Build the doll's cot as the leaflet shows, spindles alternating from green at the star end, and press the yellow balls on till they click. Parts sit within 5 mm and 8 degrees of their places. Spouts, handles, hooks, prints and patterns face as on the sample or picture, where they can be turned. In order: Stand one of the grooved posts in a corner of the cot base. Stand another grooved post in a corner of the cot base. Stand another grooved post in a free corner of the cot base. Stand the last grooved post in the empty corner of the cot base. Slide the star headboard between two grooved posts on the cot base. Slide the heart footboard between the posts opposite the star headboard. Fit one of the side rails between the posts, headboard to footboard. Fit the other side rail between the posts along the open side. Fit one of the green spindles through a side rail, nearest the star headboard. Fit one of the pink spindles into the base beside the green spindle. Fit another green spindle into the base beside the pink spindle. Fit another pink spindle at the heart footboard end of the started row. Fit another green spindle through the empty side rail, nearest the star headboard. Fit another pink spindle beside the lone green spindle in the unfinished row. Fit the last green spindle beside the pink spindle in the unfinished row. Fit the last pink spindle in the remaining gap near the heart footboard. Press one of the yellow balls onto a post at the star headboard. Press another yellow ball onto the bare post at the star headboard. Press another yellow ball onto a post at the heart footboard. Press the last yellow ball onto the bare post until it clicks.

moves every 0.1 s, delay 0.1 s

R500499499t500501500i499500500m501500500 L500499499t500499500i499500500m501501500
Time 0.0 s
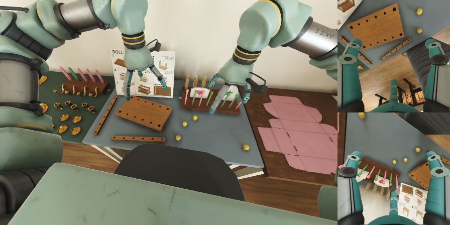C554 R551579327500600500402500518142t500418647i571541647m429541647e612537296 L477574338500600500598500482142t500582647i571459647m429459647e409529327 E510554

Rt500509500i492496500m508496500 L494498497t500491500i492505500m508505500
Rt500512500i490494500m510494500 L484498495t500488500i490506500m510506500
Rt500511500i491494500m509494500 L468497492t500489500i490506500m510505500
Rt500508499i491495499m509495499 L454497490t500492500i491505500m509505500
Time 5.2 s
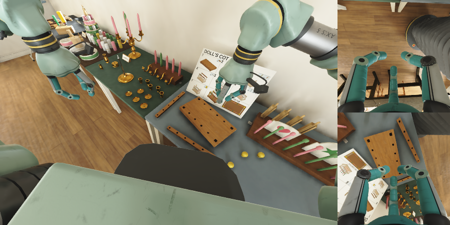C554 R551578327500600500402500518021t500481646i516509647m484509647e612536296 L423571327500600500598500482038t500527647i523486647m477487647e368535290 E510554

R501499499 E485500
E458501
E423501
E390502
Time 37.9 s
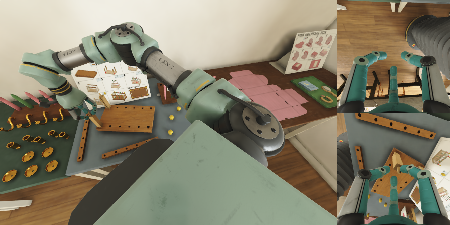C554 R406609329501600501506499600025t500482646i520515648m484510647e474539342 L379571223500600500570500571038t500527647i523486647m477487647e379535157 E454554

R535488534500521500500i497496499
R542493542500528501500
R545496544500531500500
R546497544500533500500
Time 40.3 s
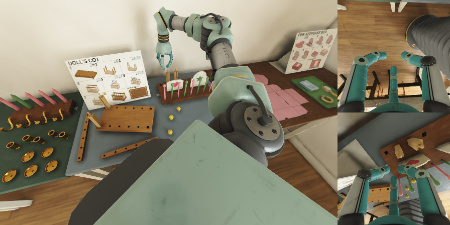C554 R495605419500600499573500431021t500482646i516510647m484510647e542542365 L379571223500600500570500571038t500527647i523486647m477487647e379535156 E454554

R510509509501502500500
R505507503
hold
hold
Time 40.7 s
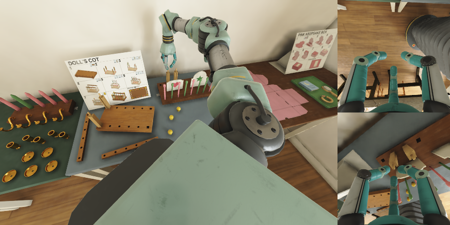C554 R500608423500600499569499427021t500482646i516510647m484510647e541544366 L379571223500600500570500571038t500527647i523486647m477487647e379535156 E454554

hold
R500500499
R500505499
R500511498
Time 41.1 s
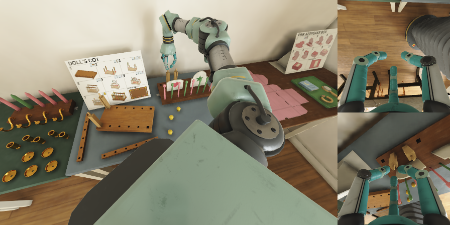C554 R500608424500600500569500428021t500482646i516510647m484510647e541544366 L379571223500600500570500571038t500527647i523486647m477487647e379535156 E454554

R501514498
R501514498
R501511499
R501509498
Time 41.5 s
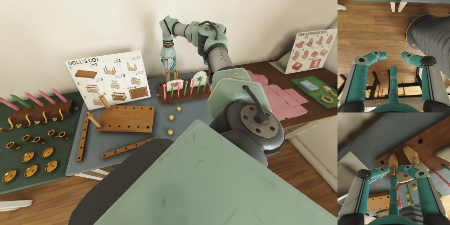C554 R500614423500600500569500428021t500482646i516510647m484510647e541547366 L379571223500600500570500571038t500527647i523486647m477487647e379535156 E454554

hold
hold
R501499499
Rt500504500i496497500m503498500
Rm504497500
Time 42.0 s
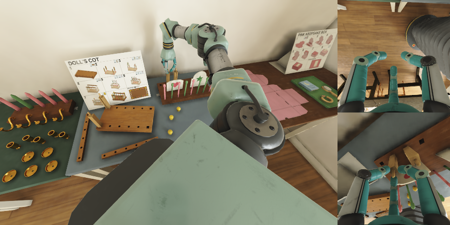C554 R500616423500600500569500428021t500482646i516510647m484510647e541548366 L379571223500600500570500571038t500527647i523486647m477487647e379535156 E454554

R500499498t500504500i495497500m504497500
Rt500504500i495497500m504497500
Rt500501500i498499499m501499499
Rt500506497i491495495m509495495
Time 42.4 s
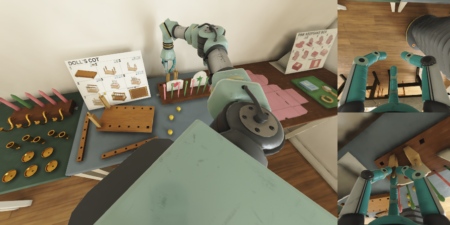C554 R500616423500600500569500428009t500487646i511506647m489506647e541548366 L379571223500600500570500571038t500527647i523486647m477487647e379535156 E454554

Rt500502500i498499500m502499500
Rt500507497i491495495m509495496
Rt500514492i482490488m518490488
Rt500521486i474485478m526485478
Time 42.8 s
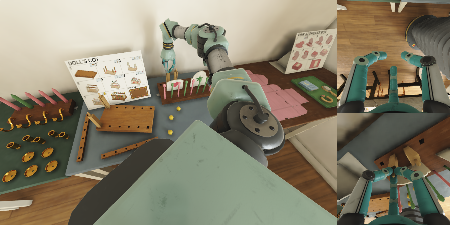C554 R500616423500600500569500428004t500489646i508505646m492505646e541548366 L379571223500600500570500571038t500527647i523486647m477487647e379535156 E454554

Rt500520487i475485480m525486480
Rm524486481
Rt500519488
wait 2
R500489498
R499478497
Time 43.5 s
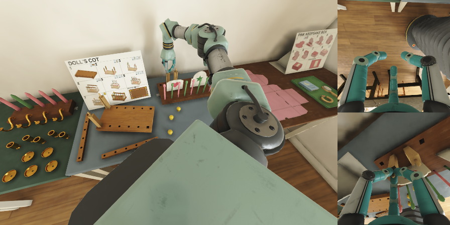C554 R500616423500600500569500428001t500490645i507504645m493505645e541548366 L379571223500600500570500571038t500527647i523486647m477487647e379535156 E454554

R498465495500496500500
R497459491500490500500
R493460482500479500500
R489465472500469500500
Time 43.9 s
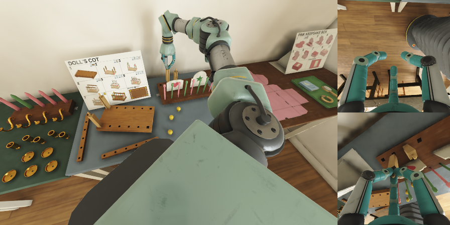C554 R499606422500600500572500431001t500490645i507504645m493505645e542543365 L379571223500600500570500571038t500527647i523486647m477487647e379535156 E454554

R484473463500463500500
R482480459500461500500
R481487456499461500500m523485481
R481492455499461500500
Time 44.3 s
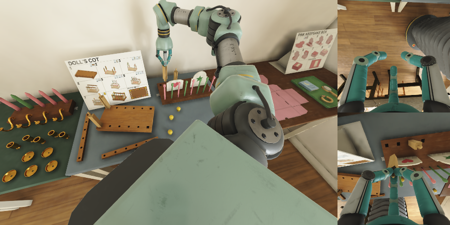C554 R494596411500600501594500466001t500490645i507504645m493505645e547536364 L379571223500600500570500571038t500527647i523486647m477487647e379535156 E454554

R480495454499461500500
R480497455500461500500
R480498454499461500500
R481499454499462500500
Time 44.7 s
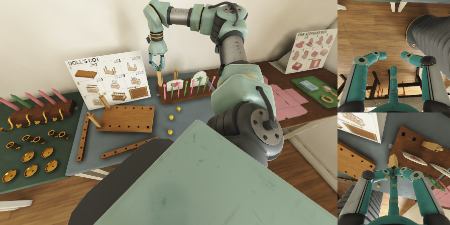C554 R486594395500600500599499515001t500490645i507504645m493504645e550534363 L379571223500600500570500571038t500527647i523486647m477487647e379535156 E454554

R482499454499462501500
R483499454499461501500
R484499453499461501500
R485499453500461500500
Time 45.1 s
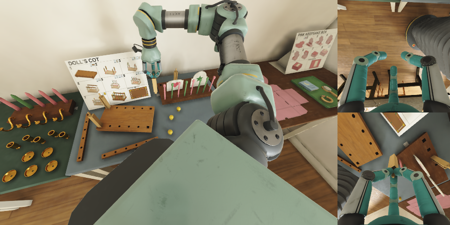C554 R480594379500600500580500559001t500490645i507504645m493504645e549533364 L379571223500600500570500571038t500527647i523486647m477487647e379535156 E454554

R487499452500462500500
R488499452500461500500
R491500451499461500500
R493500452499461500500
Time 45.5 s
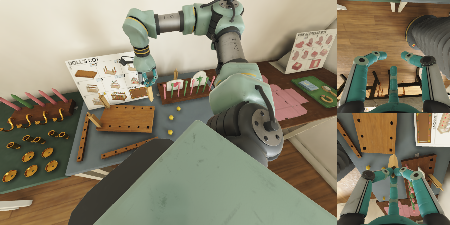C554 R474594362500600501543499590001t500490645i507504645m493504645e545531364 L379571223500600500570500571038t500527647i523486647m477487647e379535156 E454554

R496500451499462500500
R498500451499462500500
R500504451499461500500
R501509453500462500500
